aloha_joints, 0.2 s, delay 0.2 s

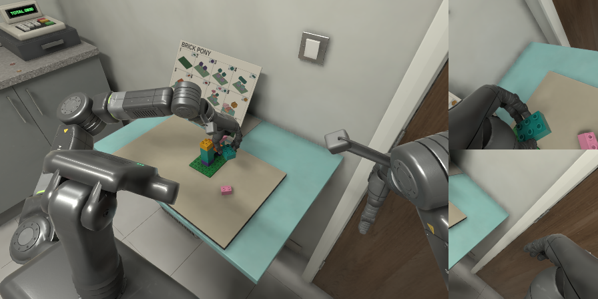R joints 147 65 -79 105 -82 106 -138, 421 -318 294, 0 0 -100, 100 0 0, 96, tips 15 -12 123, 21 106 124, 4 106 125, -13 107 122, -28 104 102. L joints 124 35 -87 101 88 -72 38, 546 61 140, -1 0 -100, -86 51 1, 26, tips 15 -26 124, 24 -66 125, 7 -67 125, -10 -41 57, -22 -42 51. Torso joints 145. Base. Camera 58 -241 681, 61 39 -69, 53 -85 -1
[2.157, 0.613, -1.520, 1.756, 1.529, -1.249, 0.670, 0.27, 0.015, -0.026, 0.124, 0.024, -0.066, 0.125, 0.007, -0.067, 0.125, -0.010, -0.041, 0.057, -0.022, -0.042, 0.051, 2.566, 1.128, -1.378, 1.832, -1.434, 1.853, -2.411, 1.00, 0.015, -0.012, 0.123, 0.021, 0.106, 0.124, 0.004, 0.106, 0.125, -0.013, 0.107, 0.122, -0.028, 0.104, 0.102, 0.145, 0.000, 0.000, 0.000]

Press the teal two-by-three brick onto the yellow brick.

[2.089, 0.681, -1.428, 1.669, 1.723, -1.232, 0.196, 0.11, 0.018, -0.051, 0.116, 0.022, -0.052, 0.121, 0.006, -0.053, 0.120, -0.010, -0.042, 0.057, -0.021, -0.042, 0.052, 2.565, 1.128, -1.378, 1.833, -1.434, 1.853, -2.411, 1.00, 0.015, -0.012, 0.123, 0.021, 0.106, 0.124, 0.004, 0.106, 0.125, -0.013, 0.107, 0.122, -0.028, 0.104, 0.102, 0.146, 0.000, 0.000, 0.000]
